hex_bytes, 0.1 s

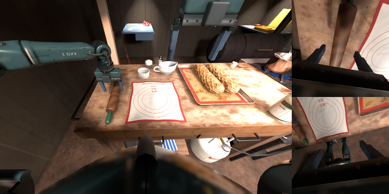R 134 118 284, 0 100 0, 100 0 0, 110. L -180 356 406, 0 100 0, 100 0 3, 85. Base. Camera 1331, 0 72 70, 100 0 0

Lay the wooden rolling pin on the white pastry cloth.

8008008008008008000008008008008008008003A3800800800
